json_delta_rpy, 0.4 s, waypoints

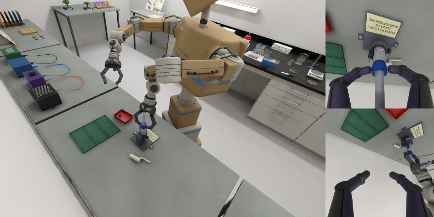R 503 -44 278, 26 83 -50, -95 30 0, 46, tips 0 -32 146, 0 31 146. L 384 201 128, 27 26 -93, -69 73 0, 33, tips 0 25 130, 0 -25 130. Base. Camera 541 752 808, -31 -66 -68, -93 35 9

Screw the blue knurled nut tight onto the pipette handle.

{"right": {"position": {"x": 0.1, "y": 0.5, "z": 0.4}, "thumb": {"thumb_x": 0.0, "thumb_y": 0.2, "thumb_z": -0.6}, "index": {"index_x": 0.0, "index_y": -0.6, "index_z": 0.1}}, "left": {"position": {"x": -1.3, "y": 0.7, "z": 1.6}, "rotation": {"roll": 0.0, "pitch": 0.0, "yaw": 18.2}, "grip": 0.21, "thumb": {"thumb_x": 0.0, "thumb_y": -3.0, "thumb_z": 0.0}, "index": {"index_x": 0.0, "index_y": 0.8, "index_z": 0.1}}, "base": {"forward": 0.1, "left": -0.1, "turn_left": 0.0}}
